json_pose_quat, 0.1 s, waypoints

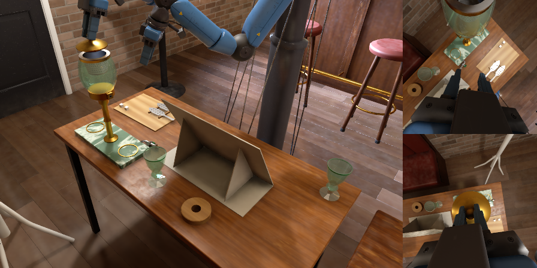R 743 -39 1202, 35 13 -93, 35 -94 0, 21. L 575 35 1119, 30 -21 -93, -58 -82 0, 42. Base. Camera 888 1044 1551, -38 -71 -59, -89 46 2
{"right": {"position": [0.743, -0.039, 1.202], "rotation": [0.033, -0.966, -0.174, -0.188], "gripper": 0.021}, "left": {"position": [0.575, 0.035, 1.119], "rotation": [0.056, 0.936, -0.298, 0.178], "gripper": 0.042}, "base": [0.000, 0.000, 0.000]}

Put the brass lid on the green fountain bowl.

{"right": {"position": [0.740, -0.041, 1.189], "rotation": [0.033, -0.966, -0.173, -0.189], "gripper": 0.011}}
